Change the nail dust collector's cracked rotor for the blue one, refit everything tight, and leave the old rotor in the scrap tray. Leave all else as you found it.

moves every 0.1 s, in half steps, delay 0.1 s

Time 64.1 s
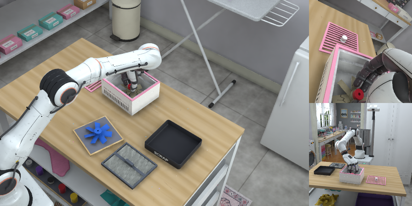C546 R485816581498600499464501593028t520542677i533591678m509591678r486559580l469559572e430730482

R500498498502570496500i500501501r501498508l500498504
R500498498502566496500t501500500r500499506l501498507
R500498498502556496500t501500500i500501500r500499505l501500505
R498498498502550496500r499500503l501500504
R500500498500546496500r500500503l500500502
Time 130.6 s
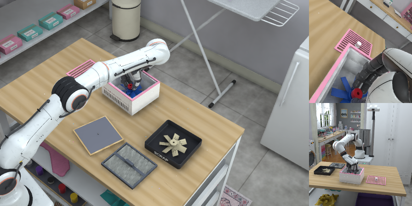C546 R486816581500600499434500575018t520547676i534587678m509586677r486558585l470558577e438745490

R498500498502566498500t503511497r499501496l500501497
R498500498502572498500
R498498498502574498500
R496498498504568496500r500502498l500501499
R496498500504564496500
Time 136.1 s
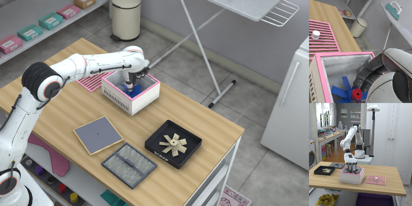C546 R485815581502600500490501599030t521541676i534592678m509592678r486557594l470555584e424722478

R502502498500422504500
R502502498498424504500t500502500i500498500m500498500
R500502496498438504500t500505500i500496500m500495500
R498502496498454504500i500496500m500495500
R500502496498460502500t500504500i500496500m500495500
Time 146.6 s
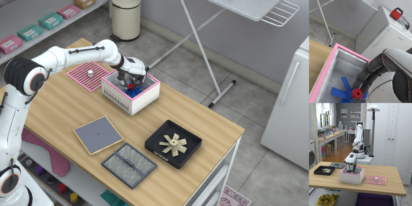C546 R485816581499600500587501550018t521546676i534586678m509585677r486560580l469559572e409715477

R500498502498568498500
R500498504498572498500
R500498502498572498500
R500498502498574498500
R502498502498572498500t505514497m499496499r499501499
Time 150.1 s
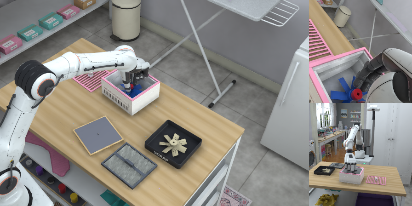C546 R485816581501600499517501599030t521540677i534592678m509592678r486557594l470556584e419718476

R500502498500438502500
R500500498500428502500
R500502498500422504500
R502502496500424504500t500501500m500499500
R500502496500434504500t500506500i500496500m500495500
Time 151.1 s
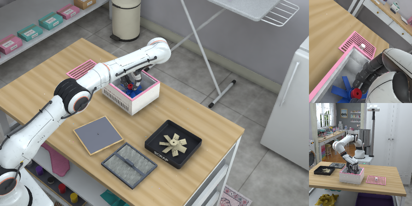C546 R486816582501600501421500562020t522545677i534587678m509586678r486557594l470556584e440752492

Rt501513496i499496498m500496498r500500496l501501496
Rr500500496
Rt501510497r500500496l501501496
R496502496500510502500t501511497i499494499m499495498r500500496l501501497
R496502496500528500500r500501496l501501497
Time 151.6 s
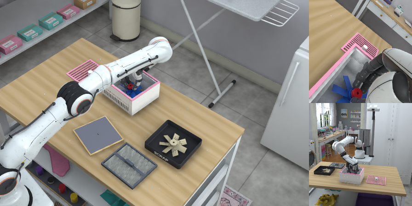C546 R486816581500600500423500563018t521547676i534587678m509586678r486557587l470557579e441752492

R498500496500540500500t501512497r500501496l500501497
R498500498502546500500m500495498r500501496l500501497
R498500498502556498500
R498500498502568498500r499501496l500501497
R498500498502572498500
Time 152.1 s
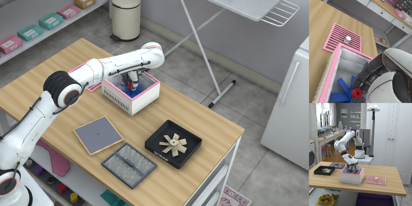C546 R486816581499600499462501593018t521546676i534586678m509585677r486559582l470559574e431731483

R496500498502572498500
R496500498502568496500r500502499
R496500500502562496500
R498498500502556496500
R498498500502548496500
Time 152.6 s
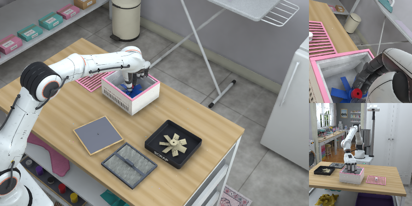C546 R486816581499600499518501598018t521546677i534586678m509585677r486560580l469559573e420719476

R498500500502544496500
R498500500500542496500
R498498500500540498500
R498500502500540498500t503513496
R498498502500540496500
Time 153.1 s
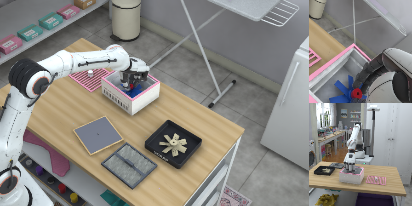C546 R485816581499600500560501580018t521546677i534586678m509585677r486560580l469559573e412715475

R498498502500540496500
R498498502500542498500
R498498502500542498500
R500498502500548498500
R500498502498558498500
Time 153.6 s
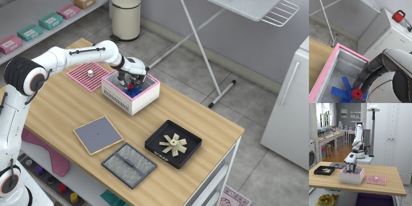C546 R485816581499600500584501554018t521546676i533586678m509585677r486560580l469559573e409715477

R500498504498568498500
R500498504500572498500t503513497m500497499
R500500502500572498500
R500500502498572498500
R502500502498574498500
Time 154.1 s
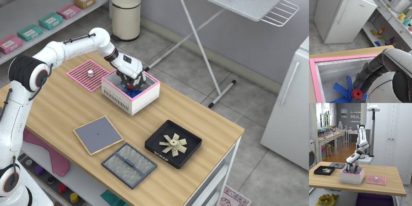C546 R485816581499600501599501484018t520546677i533586678m509585678r486560580l469559573e409724491

R502500502498574498500
R502500500498568500500
R502500500498556500500
R502500498498546500500
R502500498500542500500t504512497
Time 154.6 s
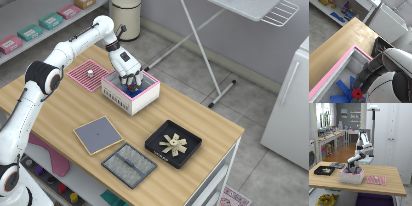C546 R485816582500600500573500432018t520547676i534586678m509586678r486560580l469559573e414745507

R502502498500526502500t502505499i500498499m500498499
R502502496500506502500t500499500i500499500m500499500
R502500496500484500500t500498500i500501500m500501500
R502500498500464500500t500498500i500502500m500502500
R500500498500454500500t500498500i500503500m500503500
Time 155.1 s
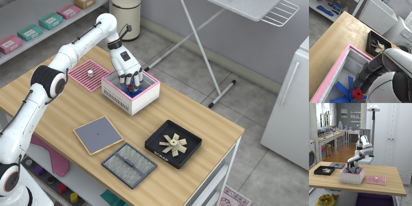C546 R485816582500600500571500430022t520544677i534587678m509587678r486560580l469559573e416750508

R500498498500448500500t500497500i500504500m500504500
R498498496500440500500t500496500
R498498496502432498500t501498500i500502500r500499502l500499502
R498496496502424498500i500501500r500495505l501496504
R498496496502422500500t501500500r500498508l501497507
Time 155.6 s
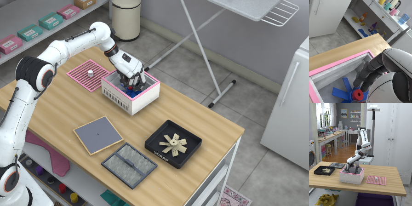C546 R485817582500600498599500487030t520541677i534591678m509592678r486558582l469557575e409725492

R498498496502422500500t501500500r500499506l501499504
R498498496504424500500r500500504l501500503
R500496496504430500500r500500503l500500502
R500496496502438500500r500500503l500500502
R500498496502446502500r500500503l500500502
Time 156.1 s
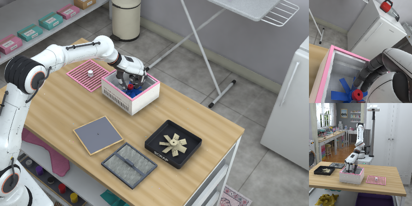C546 R485816581500600498588501548030t521541677i534592678m509592678r486557590l469556580e408716480

R502498496504454502500r500500503l501500502
R502500496504458500500r500500503l501500503
R502498496502460500500
R500498496502460502500
R502500496502462502500
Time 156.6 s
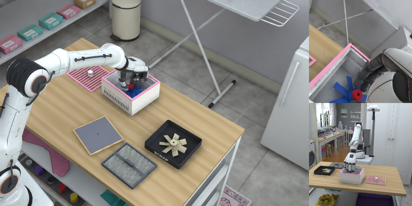C546 R485816581501600499560501580030t521541677i534592678m509592678r486557594l470556584e411715475

R502500496502462502500
R500500498502460502500
R500500498502458502500
R500500498502452502500
R502500496500448502500
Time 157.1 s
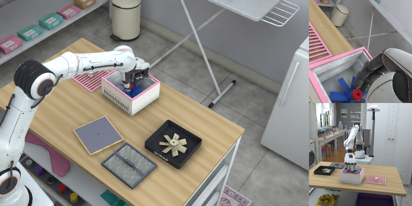C546 R485816581501600499524500597030t521541677i534592678m509592678r486557594l470556584e416717475

R500500496500442502500
R500500498500430504500
R500502498500424504500
R502502498500424504500
R500502498500430504500t500505500i500496500m500495500
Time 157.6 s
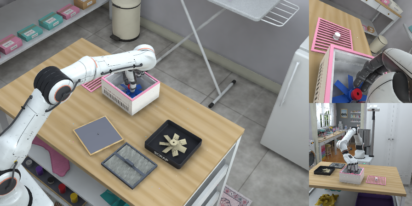C546 R486816581502600500455501589030t521541677i534592678m509592678r486557594l470556584e431732483

R500502496498444504500i500495500
R500502496498456504500t500505500i500495500m500495500
R498502498498462502500t500505500i500495500m500495500
R498502498498468502500t500500499i499500500m500495500
R498502496498482502500t500503499i499498499m500499499
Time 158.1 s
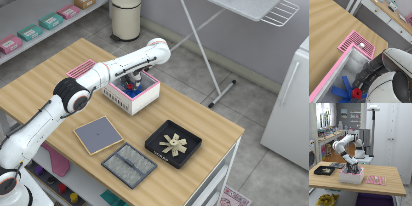C546 R486816582501600501424500565020t521545677i534587679m509585678r486557594l470556584e439748491

Rt500508497i499496498m500498498r500500497l500500498
Rt501512497i500494498m500497498r500500496l501500496
Rt501509498i500495499r500500496
R498500496500506500500t501510498i499494499r500500496l501501496
R498500496500522500500t501511497i499494498m500495498r500500496l501501496
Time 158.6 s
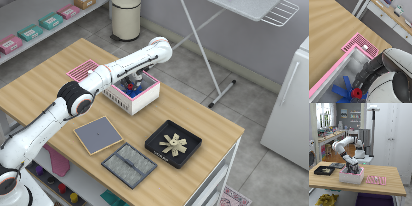C546 R486816582500600500421500561018t521546676i534587678m509585678r486557590l470556581e441754493

R498500496500536500500t501512497i499494498r500500496
R498500496502542500500t502512497r500501496l500501497
R498500498502552500500r500501496l500501497
R498500498502566498500t503512497r499501496l500501497
R498500498502574498500
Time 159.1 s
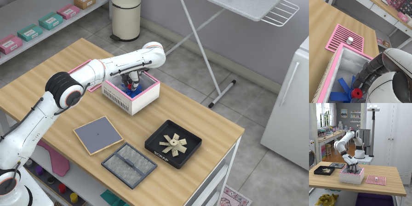C546 R486816581499600499452501587018t520547676i534586678m509585678r486558583l470558575e435737486

R496498498504574498500r499501497l500501498
R496498498504570496500
R496498498502564496500
R498498500502558496500r500502499l500501499
R498498500502550496500
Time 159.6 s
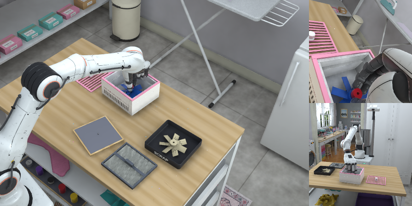C546 R486816581499600500521501598018t521546676i534586678m509585678r486559580l469559572e419718476

R496498500500544498500
R498498500500542498500
R498498500500542496500
R498498502500540496500
R498498502500540498500
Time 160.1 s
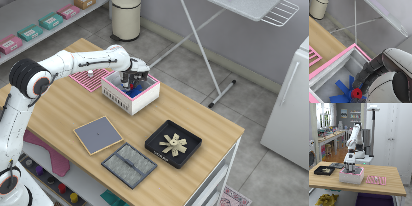C546 R485816581499600500558501581018t521546676i534586678m509585678r486560580l469560572e412715475

R498498502500540498500
R498498502500540498500
R498498502500542498500
R498498502500546496500
R500498502500556496500t504512497r499501499
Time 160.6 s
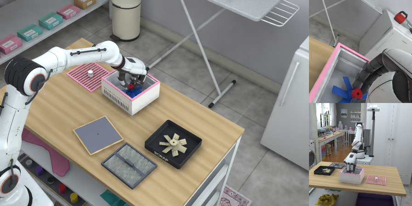C546 R485817581499600500583501556018t520546676i534586678m509585678r486560580l469560572e410715477

R500498504500564498500
R500498504500570498500
R500498502498572498500
R500498502498574498500
R500500502498574498500
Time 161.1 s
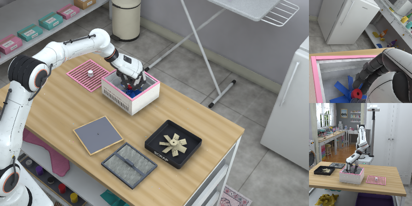C546 R485817581499600500599501488018t521546677i534586678m509585678r485561579l469560572e409724490

R502500502498572498500
R502500502498572500500
R502500500500562500500
R502500500500548500500
R502500498498542500500
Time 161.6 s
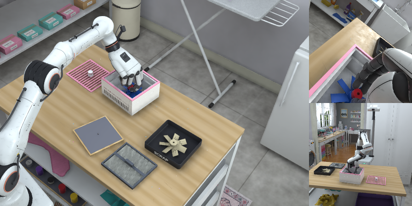C546 R485817581500600500575500433018t520546676i534586678m509585678r485561579l469560572e414744506

R502500498500532500500t503507498i499497499m500497499
R502500498500514500500t500501500i500499500m500499500
R502500498500490500500t500499500i500501500m500501500
R502500498500470500500t500498500i500502500m500502500
R502500498500458500500t501498500i500502500m500503500
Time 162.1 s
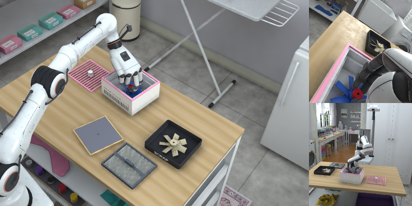C546 R485817582500600499572500431021t519544677i534587678m508587678r485561579l469560572e415747507

R500498498500450500500t501498500i500503500m500502500
R498498498500442500500t501496500i500503500m500503500
R498498496502432500500
R498498496502426500500t500498500m500503500r501499502l500499502
R498496496502424500500i500501500r501499505l499499504
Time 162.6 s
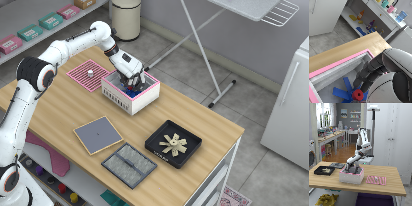C546 R486817582499600498597500476029t520540677i534591678m508591678r485561579l469560572e410730496

R498496496502422500500t501501500i500501500r501498505l501495506
R498496496502420500500r500498509l500498505
R498496496504428500500r500499506l502497505
R500498496504438500500r499500505l502498504
R500498496504444500500r499500503l502499504
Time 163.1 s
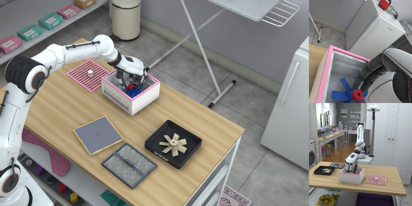C546 R485817581500600498587501550030t521541677i534592678m508592678r486558590l470555581e409716479

R500498496504450500500r500500503
R502498494502458502500r500500503l500501502
R502498496502462502500r500499502l500501502
R500498496502462502500
R500500496502462502500
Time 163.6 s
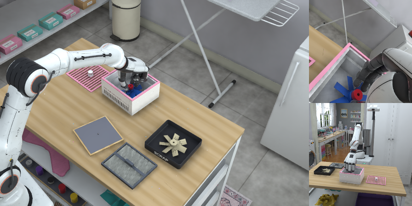C546 R485816581501600498562501579030t521541677i534592678m508592678r486557594l470555584e411715476

R500500498502460502500
R502500498502460502500
R502500496502460502500
R500500498502454502500
R500498498502448502500
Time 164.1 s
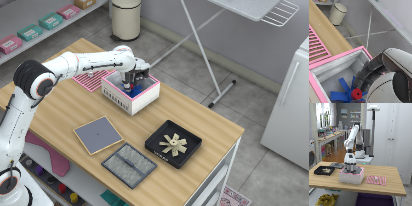C546 R486816581501600499523501597030t521541677i534592678m508592678r486557594l470556584e418718476

R500500498502442502500
R500500498500434502500
R500502498500426504500
R500502496500424504500
R500502496500426504500t500503500i500498500m501497500
